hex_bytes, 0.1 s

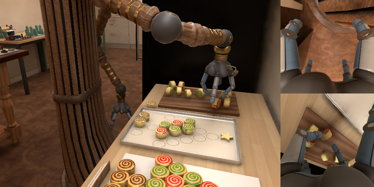R 388 463 1126, -1 100 0, -92 -1 40, 54, tips 0 -37 179, 146 0 157, 0 37 179, -143 0 161. L -150 918 1645, -1 100 0, -63 0 -77, 195, tips 0 110 179, 110 0 179, 0 -110 179, -110 0 179. Base. Camera 1442, 0 38 93, 100 0 0

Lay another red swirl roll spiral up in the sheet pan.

70879A7FA8018037E1B908008008008008008008008008008008008007FC7FC803800800800000800800800800800800800800800800800800800800800
